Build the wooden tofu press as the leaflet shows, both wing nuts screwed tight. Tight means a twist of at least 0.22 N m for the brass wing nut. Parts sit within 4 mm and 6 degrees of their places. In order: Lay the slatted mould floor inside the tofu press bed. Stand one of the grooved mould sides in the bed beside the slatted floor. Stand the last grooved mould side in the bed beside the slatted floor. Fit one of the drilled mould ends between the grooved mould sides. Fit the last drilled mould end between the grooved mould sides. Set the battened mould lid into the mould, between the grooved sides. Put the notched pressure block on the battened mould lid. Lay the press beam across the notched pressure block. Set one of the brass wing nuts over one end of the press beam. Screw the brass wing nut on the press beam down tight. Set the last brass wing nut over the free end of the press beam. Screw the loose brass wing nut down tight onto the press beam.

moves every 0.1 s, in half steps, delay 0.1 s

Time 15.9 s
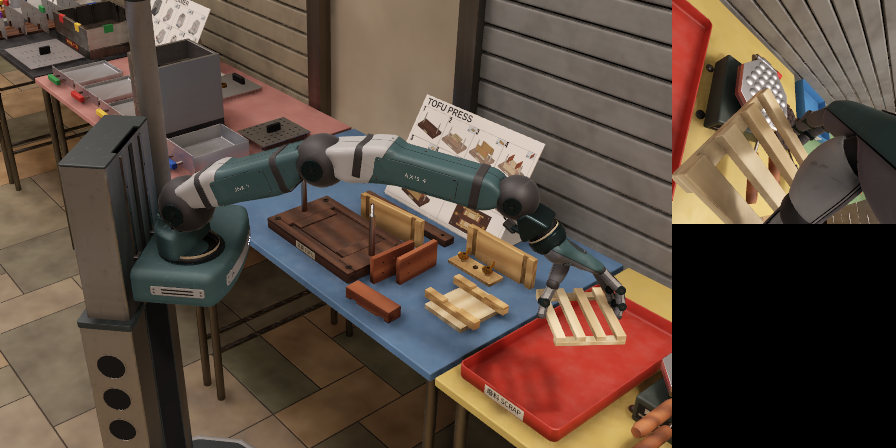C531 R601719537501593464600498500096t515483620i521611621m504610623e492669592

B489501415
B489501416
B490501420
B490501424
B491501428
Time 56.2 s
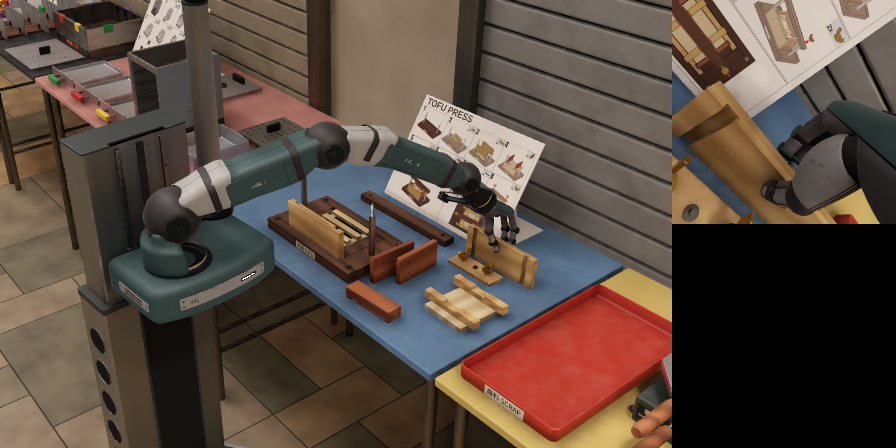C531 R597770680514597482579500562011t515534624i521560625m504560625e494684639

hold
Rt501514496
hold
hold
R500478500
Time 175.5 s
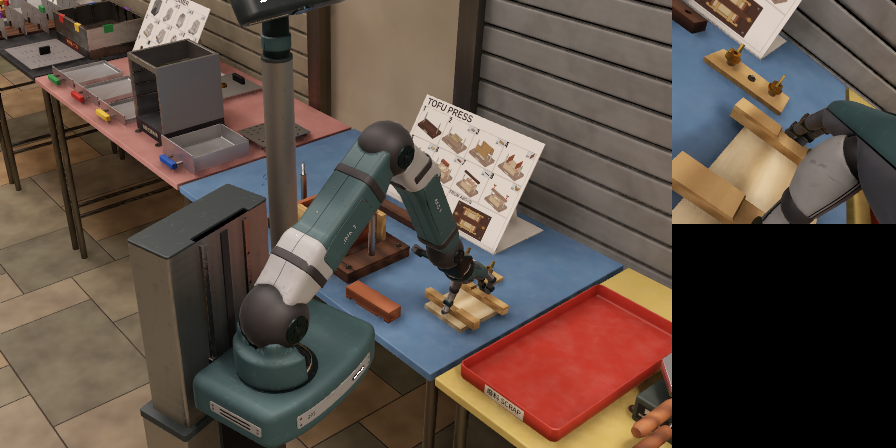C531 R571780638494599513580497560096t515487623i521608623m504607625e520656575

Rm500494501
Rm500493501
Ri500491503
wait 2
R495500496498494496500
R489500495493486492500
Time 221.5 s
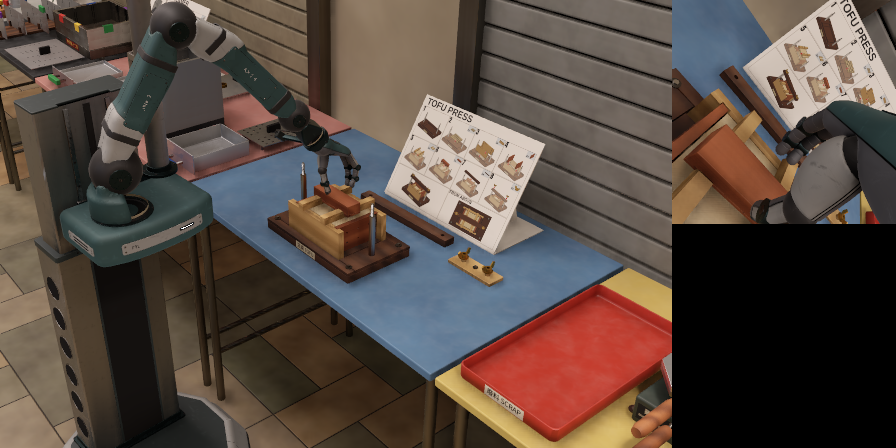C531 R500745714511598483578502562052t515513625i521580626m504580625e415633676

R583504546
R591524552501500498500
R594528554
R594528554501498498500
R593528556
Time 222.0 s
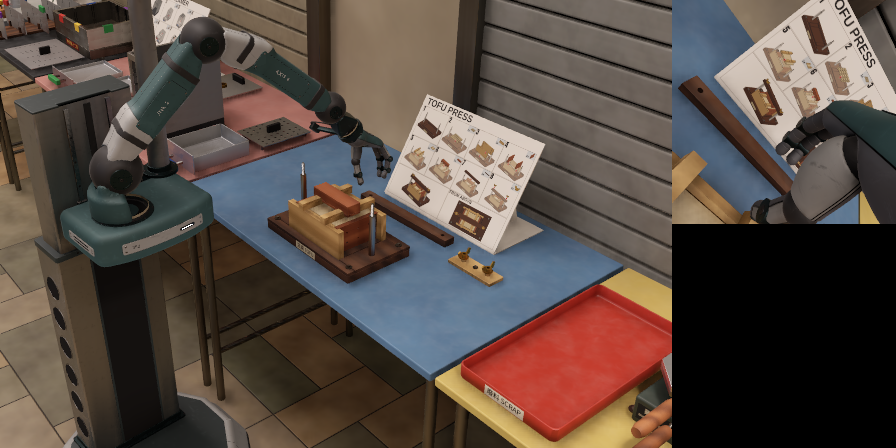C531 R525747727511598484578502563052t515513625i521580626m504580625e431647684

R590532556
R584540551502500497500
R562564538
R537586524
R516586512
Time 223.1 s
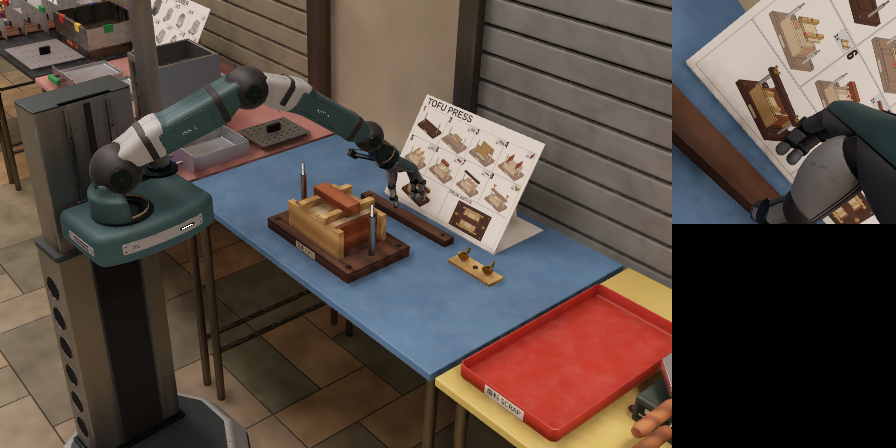C531 R544770739512598485578500563052t515513625i521580626m504580625e448674693

R499560504500498500500
R499564504
R502544501
R500522500
R500508500
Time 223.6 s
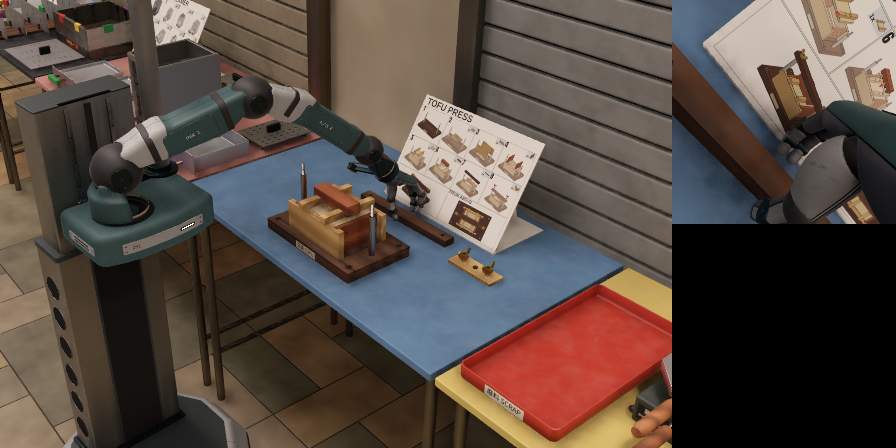C531 R544781739512598485577501564052t515513625i521580626m504580625e451681694

hold
Rt500505500i500495500m500495500
hold
Rt500505500i500495500m500495500
Rt500505500i500494500m500495500
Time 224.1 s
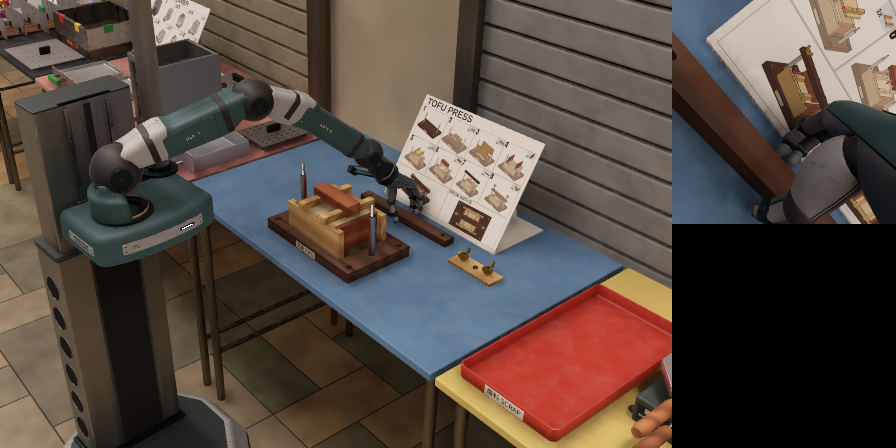C531 R544782739512598485577500564045t515516625i521577626m504577625e451681694

Rt500504500i500494500m500495500
Rt500504500i500494500m500495500
Rt500505500i500494500m500495500
Rt500505500i500494500m500495500
Rt500500499i500498500m500495500
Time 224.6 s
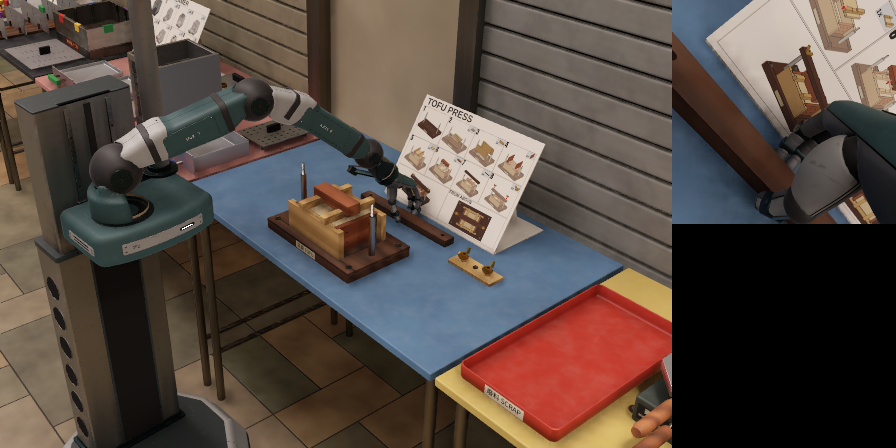C531 R544782739512598485577500564032t515522625i521569626m504569625e451681694

Rt500504499i500496499m500499500
Rt501512498i500493498m500499499
Rt501518496i499490497m500498498
Rt501518496i499490497m500496498
Rt501518496i499488497m500494499
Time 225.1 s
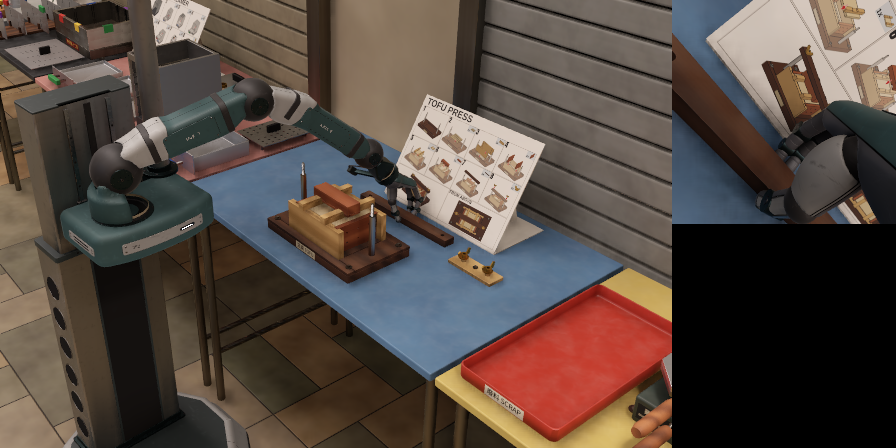C531 R544782739512598485577500564029t515524625i521567626m504568625e451681694

Rm500494499
Rt502517496
hold
R498496499
R498480499
R500458500
R500434500
R500418500
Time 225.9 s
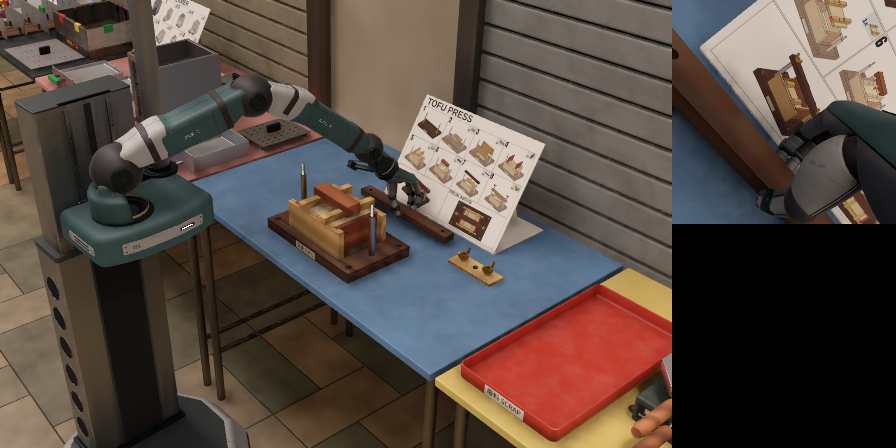C531 R544775739512598485577500564029t515523625i521567626m504568625e449677694

R501410498
R500410497
R494412495
R486412492
R473416483
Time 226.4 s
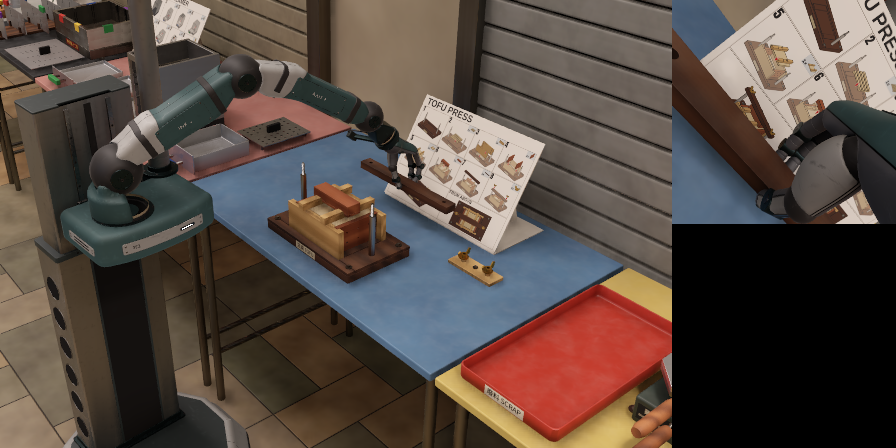C531 R543755739512598485577500564029t515523625i521567626m504568625e445666692

R460424473500502500500
R444438464
R430450456
R421466452
R415476450
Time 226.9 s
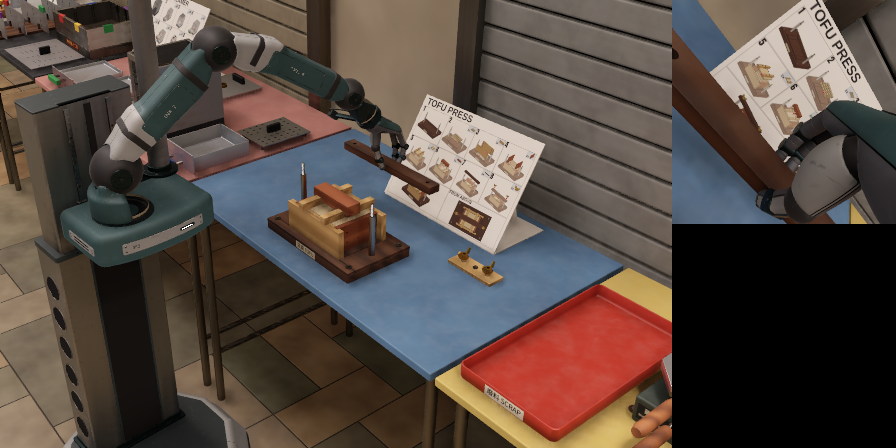C531 R528738729513598485578500563029t515523625i521567626m504568625e430645684

R413484449499500502500
R413486449499502502500
R412486451
R415486453
R428488460
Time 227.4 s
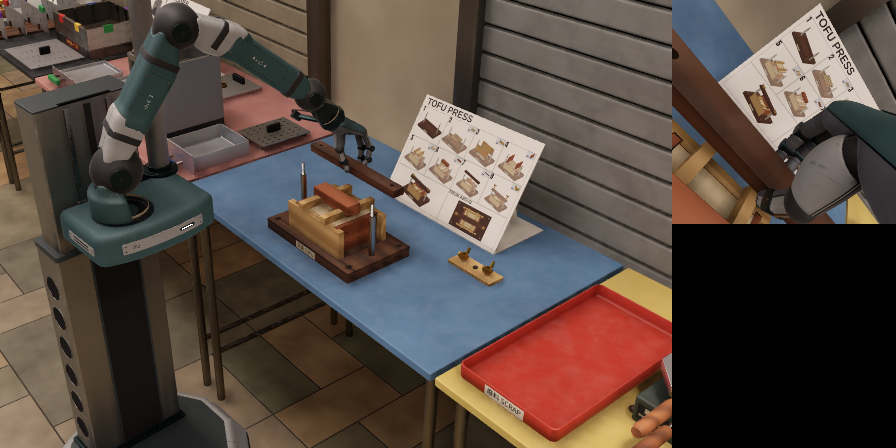C531 R505734717513598485578500562029t515523625i521567626m504568625e412631675

R446492468
R473496483
R490498493
hold
hold
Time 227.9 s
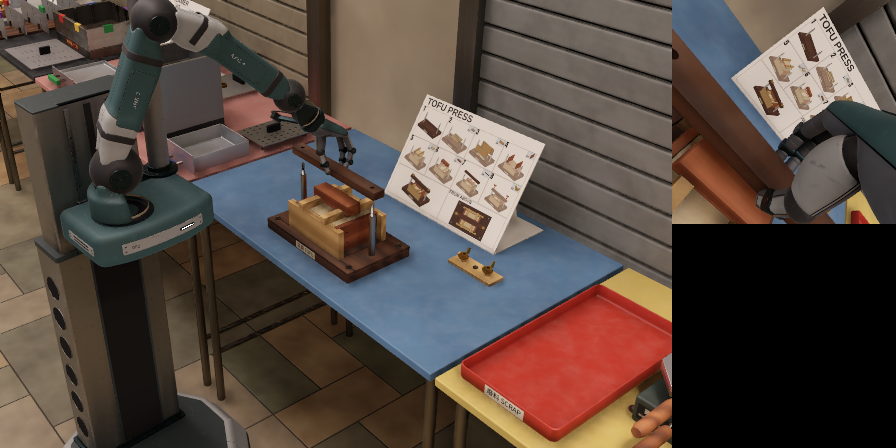C531 R498733713512598484578500562029t515523625i521567626m504568625e406629672

hold
R500502500
R500506500
R500510500498498499500
R500512497
R498512499
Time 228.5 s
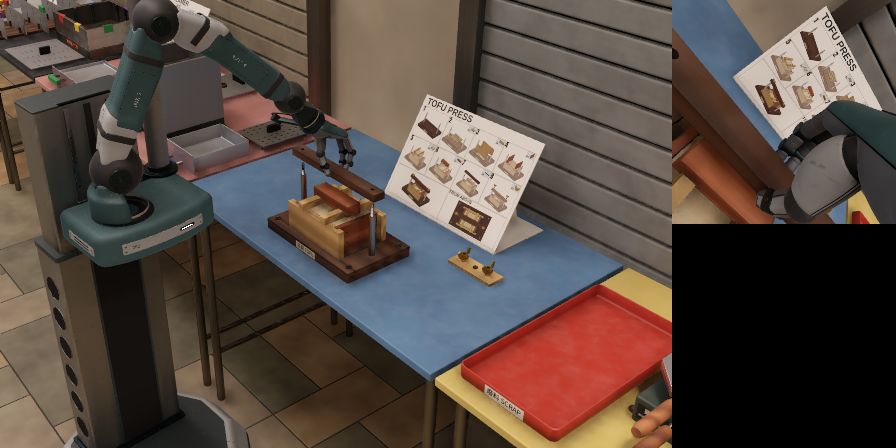C531 R498735713513598484578501563029t515523625i521567626m504568625e407629672

R498510499t500517496m501495498
R500510500
R500510500
R500510500
R498510499
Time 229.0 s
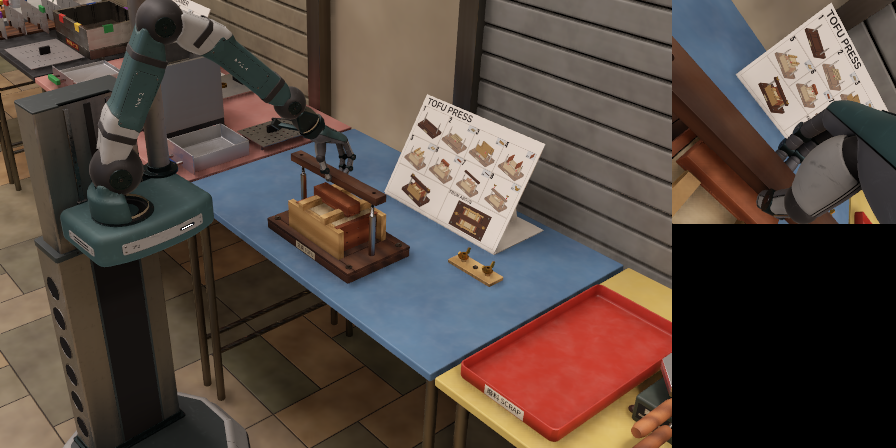C531 R498738713513598484578501563029t514523624i521567626m504568625e408630673

R498512499
R500510500
R500512500
R498512499
R500498500t503517496
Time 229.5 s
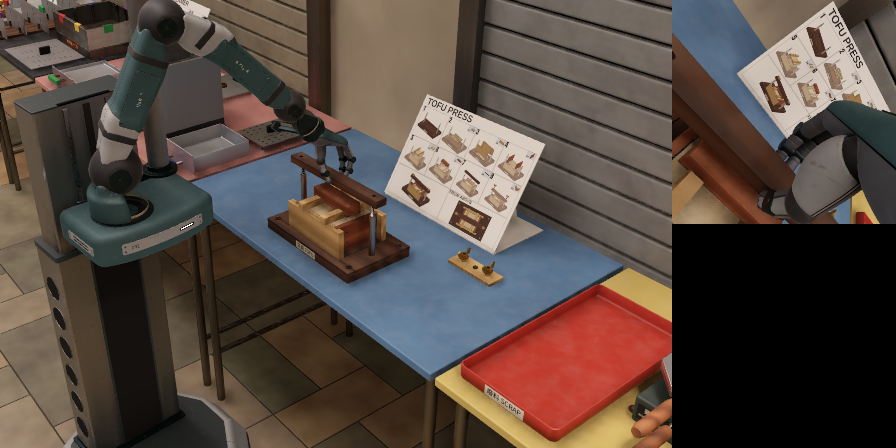C531 R498739713513598484578500563029t514523624i521567626m504568625e409630674

hold
hold
R498500499
hold
hold
R498490499
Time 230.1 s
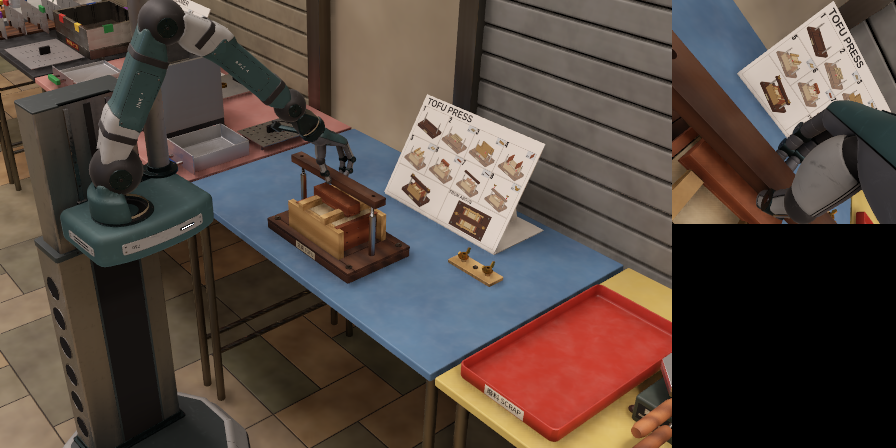C531 R498739713513598484578500563029t515523625i521567626m505568625e409630674

R498482499
R500484500
R500492500
hold
hold
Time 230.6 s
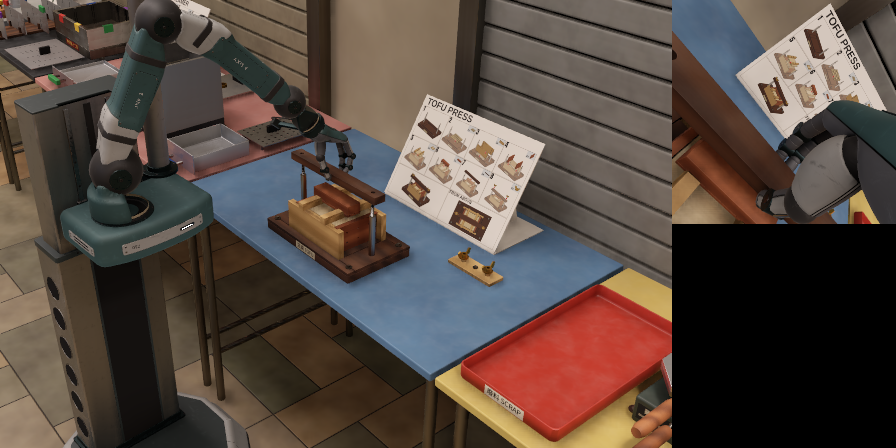C531 R498737713513598484578501563029t515523625i521567626m505568625e408629673

hold
R501504498
R501508498501500498500
R500510500
R498510499
R498512499
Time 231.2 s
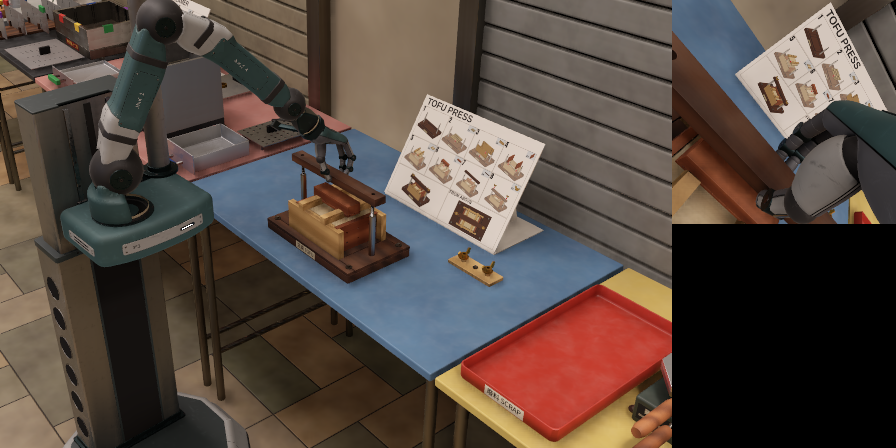C531 R498738713513598484578500563029t515523625i521567626m505568625e408630673

R500512500
R500510500
hold
hold
hold
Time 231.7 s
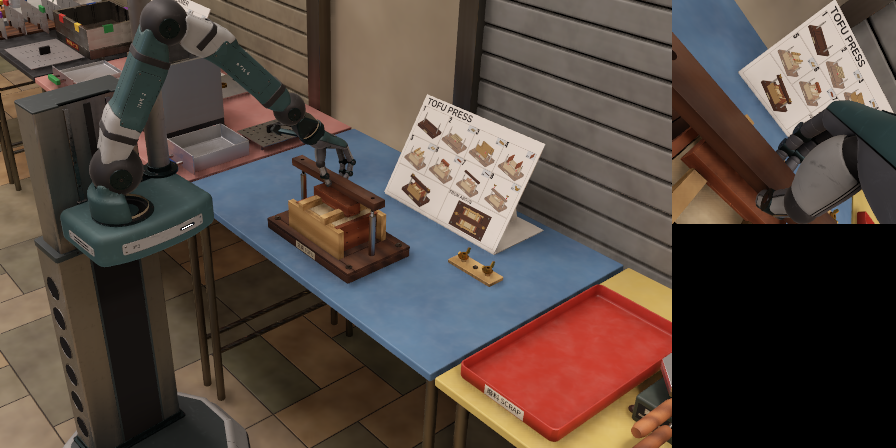C531 R498741713513598484578500563029t515523625i521567626m505568625e410630674

R500510500
R500522500
R498526499
R498522499
R498516499
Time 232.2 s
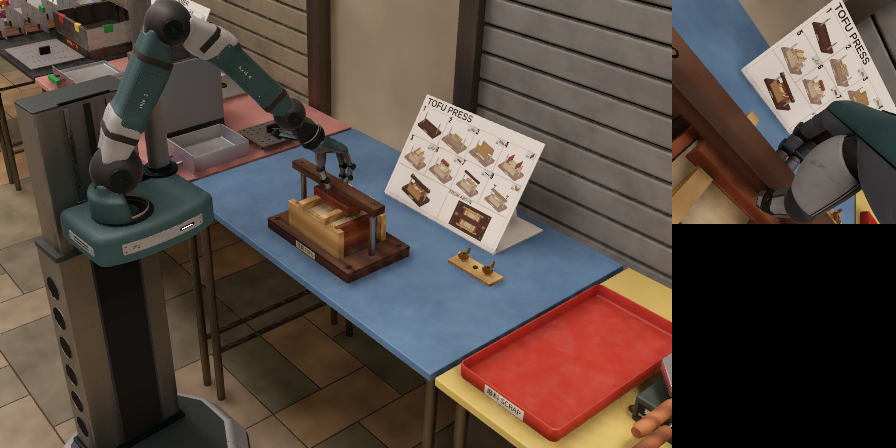C531 R498745713513598484578500563029t515523625i521567626m505568625e412631675

R500512500
R500508500
hold
hold
Rt502513497i500491497m499496498
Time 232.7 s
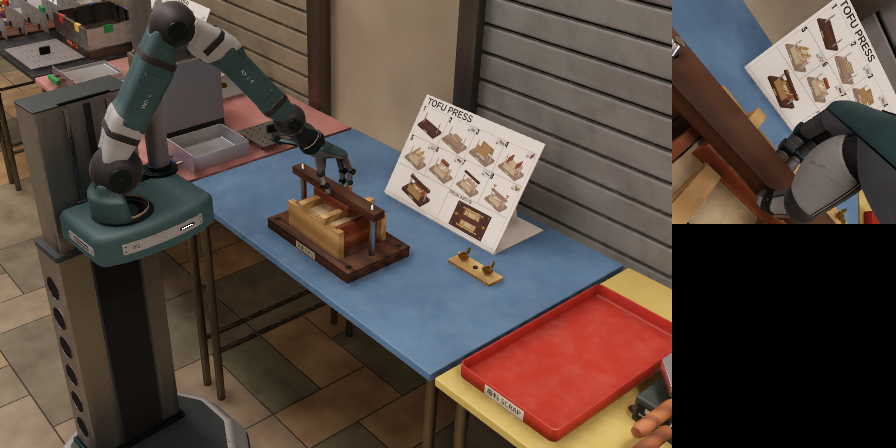C531 R498747713513598484578500563030t515523625i521567626m504568625e414632676

Rt501504499i500497499m500499499
Rt500499500i500501500m500501500
Rt500497500i500503500m501503500
Rt500495500i500505500m500505500
Rt500492499i500511499m500509500
Rt500495500i500508500
Rt500498500m500504500
hold
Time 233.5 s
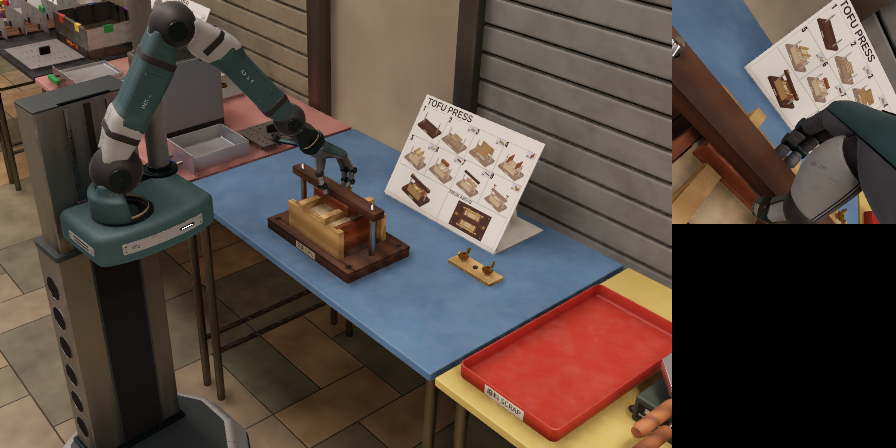C531 R498747713513598484578500563046t515515624i521577625m504576625e414632676

Rt500501500i500499500
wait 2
R500482500
R500462500
R498450499
R498452499
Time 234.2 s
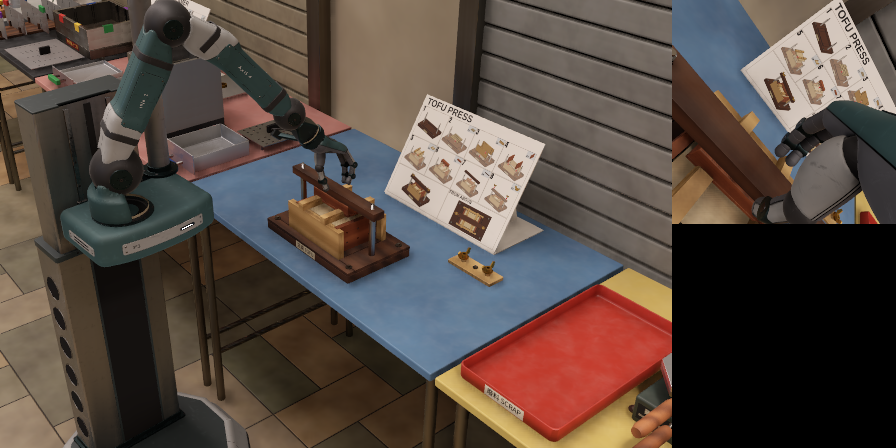C531 R497741713513598484578500563046t515516624i521577626m504577625e410630674

R500470500
hold
hold
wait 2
Rt500497501i499504501m500496498
Rt500489501i498514501m500480488
